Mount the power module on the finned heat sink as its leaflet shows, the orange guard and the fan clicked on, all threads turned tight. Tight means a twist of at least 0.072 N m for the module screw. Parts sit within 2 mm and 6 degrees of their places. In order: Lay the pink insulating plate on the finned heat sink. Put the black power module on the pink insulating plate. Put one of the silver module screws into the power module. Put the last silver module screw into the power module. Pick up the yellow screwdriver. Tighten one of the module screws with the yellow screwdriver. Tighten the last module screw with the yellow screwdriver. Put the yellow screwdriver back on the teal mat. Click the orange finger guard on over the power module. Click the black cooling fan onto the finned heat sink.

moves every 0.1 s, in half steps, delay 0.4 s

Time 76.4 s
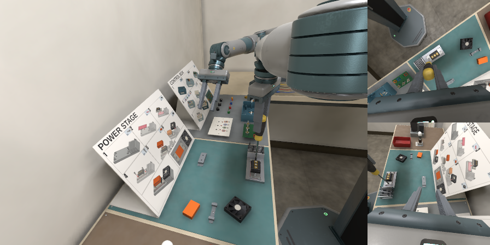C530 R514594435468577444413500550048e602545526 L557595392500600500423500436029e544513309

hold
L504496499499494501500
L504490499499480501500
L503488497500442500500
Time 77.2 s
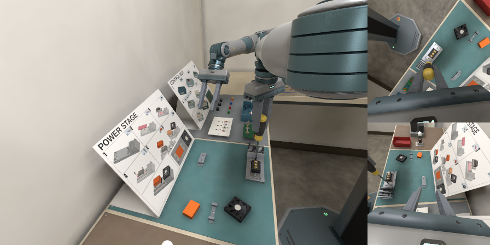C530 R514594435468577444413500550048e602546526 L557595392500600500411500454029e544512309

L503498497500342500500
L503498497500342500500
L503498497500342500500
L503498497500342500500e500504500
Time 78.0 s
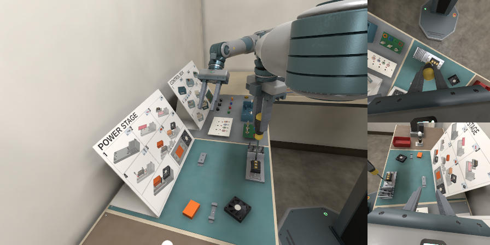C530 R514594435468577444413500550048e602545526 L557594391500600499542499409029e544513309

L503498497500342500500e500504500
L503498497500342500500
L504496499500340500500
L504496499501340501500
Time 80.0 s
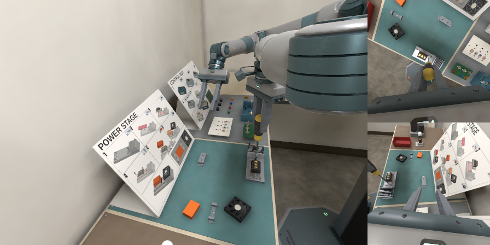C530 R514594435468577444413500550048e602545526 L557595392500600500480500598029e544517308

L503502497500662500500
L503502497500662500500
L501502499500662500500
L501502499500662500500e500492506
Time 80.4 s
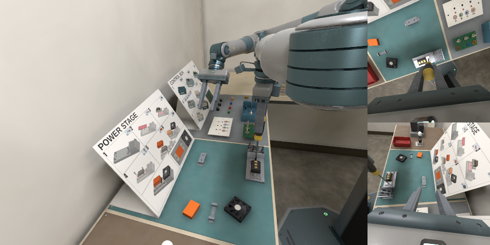C530 R514594435468577444413500550048e602545526 L557595392500600500559500581029e544516309

L501502499500662500500
L501502499500662500500
L501502499500662500500
L501502499500662500500
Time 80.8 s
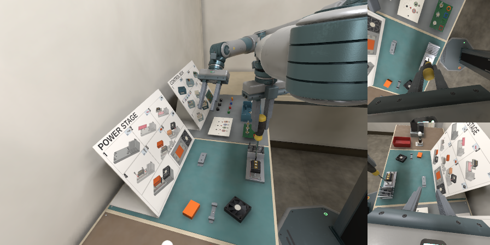C530 R514594435468577444413500550048e602545526 L557595391500600500598500519029e544515309

L503502497500662500500
L503502497500662500500
L503502497500662500500
L503502497500662500500e500494500
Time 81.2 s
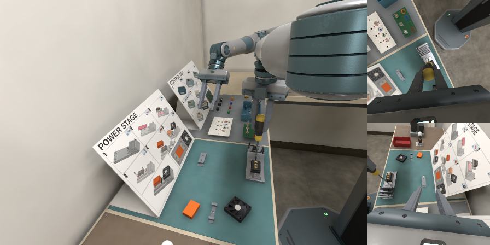C530 R514594435468577444413500550048e602545526 L557595392500600500572500431029e544513309

L501502499500662500500
L501502499500662500500
L501502499500658500500
L503502497500624500500
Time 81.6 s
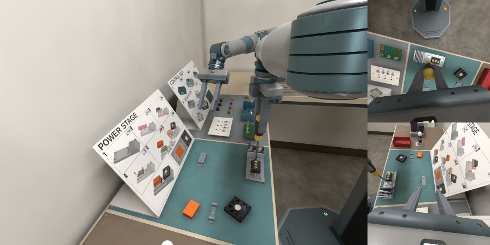C530 R514594435468577444413500550048e602545526 L557595392500600500496500400029e544513309

hold
L503502497500536500500
hold
hold
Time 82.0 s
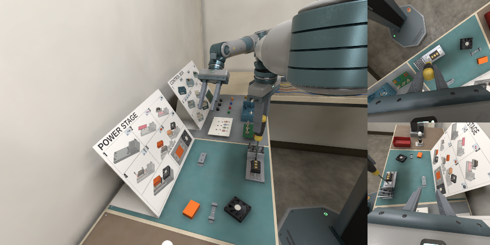C530 R514594435468577444413500550048e602545526 L557595392500600500423500436029e544512309

hold
L503496497500494500500
L503490497500482500500
L503488497500442500500
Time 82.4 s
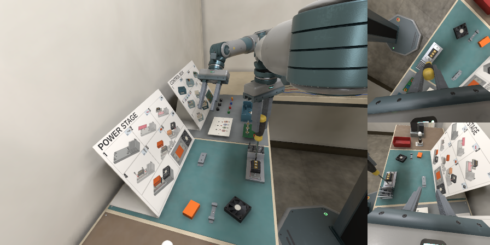C530 R514594435468577444413500550048e602545526 L557595392500600500410500456029e544512309

L503490497499400501500e500492506
L504494499499366501500e500496506
L504496499500350500500
L504498499500344500500
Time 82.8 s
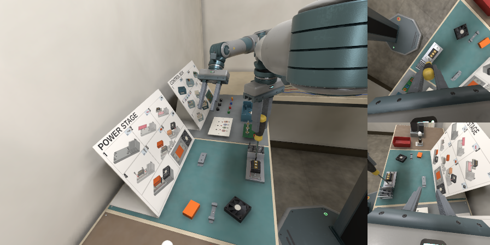C530 R514594435468577444413500550048e602545526 L557595392500600500411500454029e544512309

L501496499500342500500
L500498497500342500500
L501498499501342501500
L503498497501342501500e500502500
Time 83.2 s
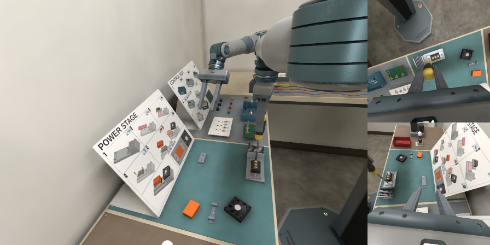C530 R514594435468577444413500550048e602546526 L557594392500600500461500408029e544511309

L503498497501342501500
L503498497500342500500
L503498497500342500500
L503498497500340500500e500504500
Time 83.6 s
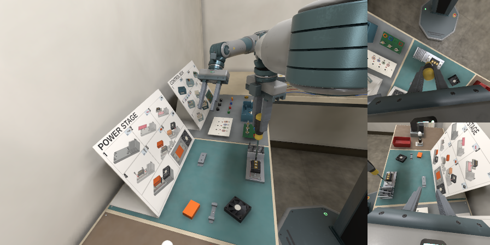C530 R514594435468577444413500550048e602546526 L557594392500600500542500409029e544512309

L504498499500340500500
L504498499500340500500
L504498499500342500500
L501498499500342500500
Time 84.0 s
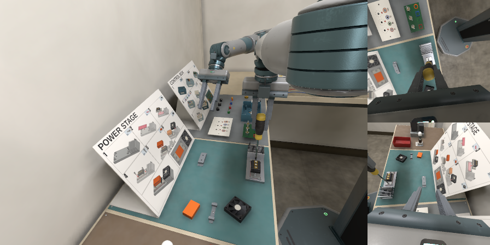C530 R514594435468577444413500550048e602545526 L557594391500600500595500470029e544512309

L501498499499342501500e500502503
Re497504497 L501498499499340501500
L503498497499340501500
L503496497501342501500
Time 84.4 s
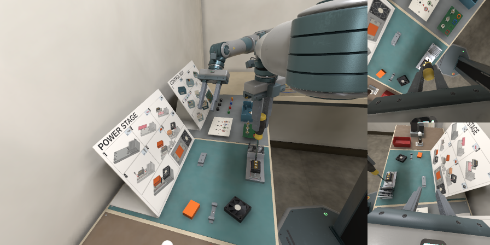C530 R514594435468577444413500550048e602545526 L557594392501600500586500551029e544512309

L503498497501342501500
L503500497500346500500
L501504499500382500500
L501510499500434500500
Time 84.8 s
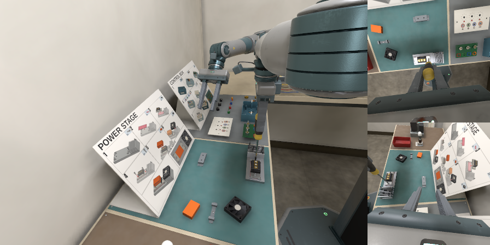C530 R514594435468577444413500550048e602546526 L557594392500600500519500598029e544512309

L501508499500512500500
L503506497500580500500
L503504497500626500500
L503502497500650500500e500494506
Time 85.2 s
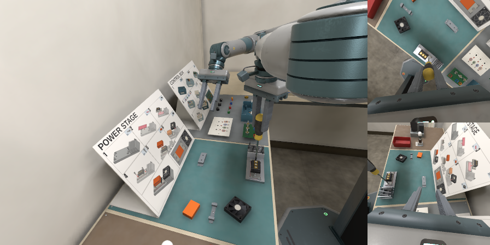C530 R514594435468577444413500550048e602545526 L557594391500600500452500587029e544514309

L503502497500658500500
L503502497500662500500
L503502497500664500500
L503502497500664500500
